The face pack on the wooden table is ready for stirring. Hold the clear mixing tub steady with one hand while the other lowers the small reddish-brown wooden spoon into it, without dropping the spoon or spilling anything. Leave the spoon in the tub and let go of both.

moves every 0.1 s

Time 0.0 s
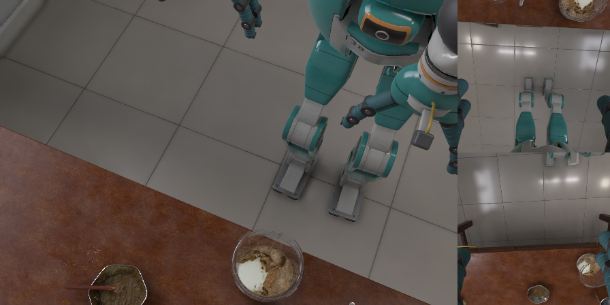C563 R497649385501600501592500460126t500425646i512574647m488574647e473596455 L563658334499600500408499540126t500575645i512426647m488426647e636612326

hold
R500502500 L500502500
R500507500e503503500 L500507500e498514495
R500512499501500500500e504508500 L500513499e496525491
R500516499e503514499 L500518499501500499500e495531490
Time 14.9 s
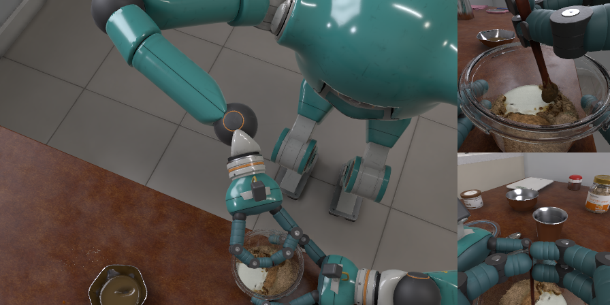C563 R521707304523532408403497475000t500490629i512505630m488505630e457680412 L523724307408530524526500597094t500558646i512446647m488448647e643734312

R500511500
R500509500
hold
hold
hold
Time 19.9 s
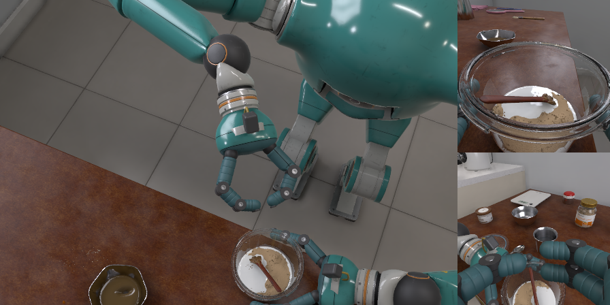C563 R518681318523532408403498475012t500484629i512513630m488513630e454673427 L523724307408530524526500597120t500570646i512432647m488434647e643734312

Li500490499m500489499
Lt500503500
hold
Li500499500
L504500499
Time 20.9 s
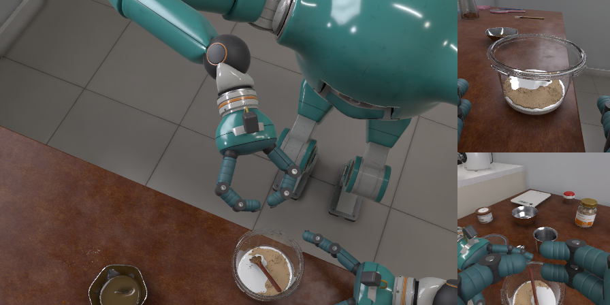C563 R518681318523532408403498475012t500484629i512513630m488513630e454673427 L538721303408530524525500597126t500575646i512426647m488426647e654733314

L539479491e528487506
L535476492
L528479494
L519484495
L511490497
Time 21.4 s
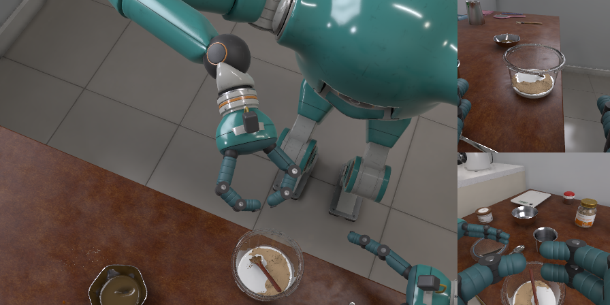C563 R518681318523532408403498475012t500484629i512513630m488513630e454673427 L554711299408531524526500597126t500575646i512426647m488426647e666726317

hold
hold
hold
hold
hold
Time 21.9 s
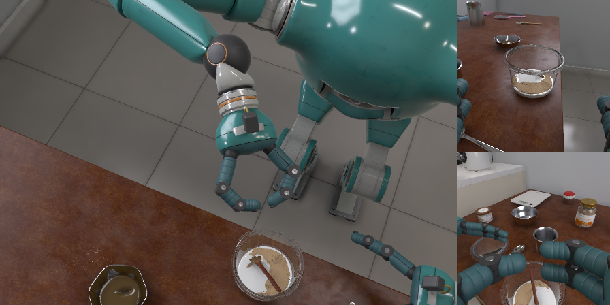C563 R518681318523532408403498475012t500484629i512513630m488513630e454673427 L554710299408530524526500597126t500575646i512426647m488426647e666726317

hold
hold
hold
hold
hold
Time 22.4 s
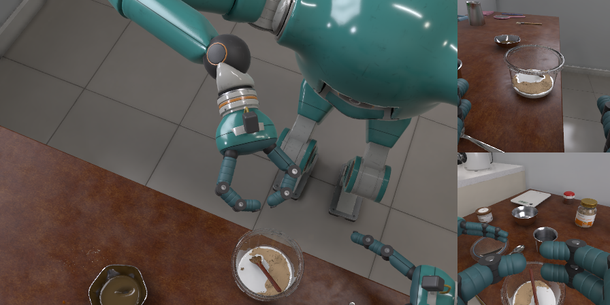C563 R518681318523532408403498475012t500484629i512513630m488513630e454673427 L554710299408530524526500597126t500575646i512426647m488426647e666726317

hold
hold
hold
hold
hold
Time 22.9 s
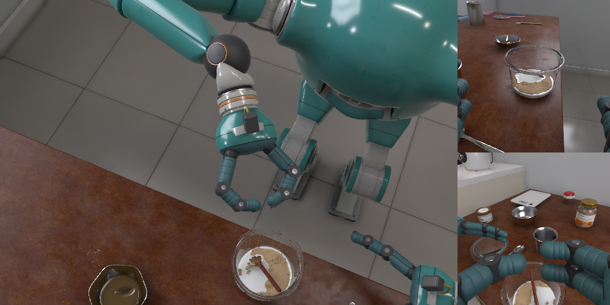C563 R518681318523532408403498475012t500484629i512513630m488513630e454673427 L554710299408530524526500597126t500575646i512426647m488426647e666726317

hold
hold
hold
hold
hold
